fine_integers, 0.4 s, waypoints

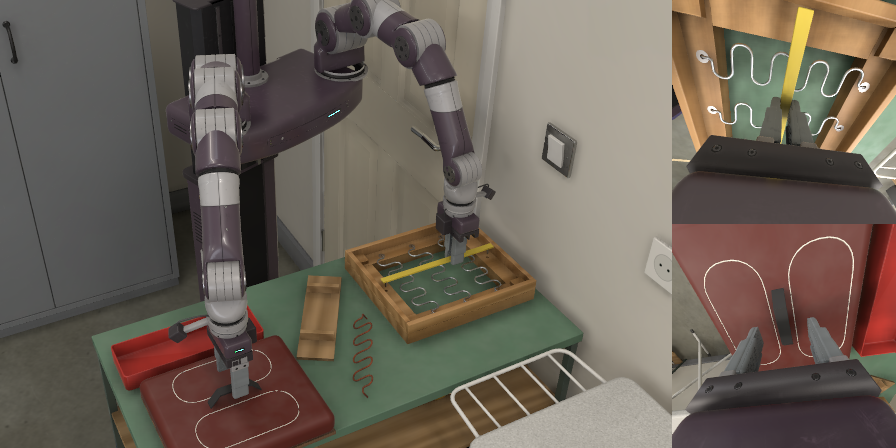R 481 -535 103, -1 0 -100, -95 32 1, 63. L 520 71 64, 1 0 -100, 94 -33 1, 13. Base. Camera 1394 -1227 1257, -56 59 -58, 72 69 1
48093,-53520,10296,18324,-25459,-70,6341,52007,7111,6439,25578,18149,143,1301,0,0,0

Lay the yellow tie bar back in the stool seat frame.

48093,-53520,9896,18323,-25463,-71,6341,52007,7111,6239,25536,18260,128,0,70,9,7
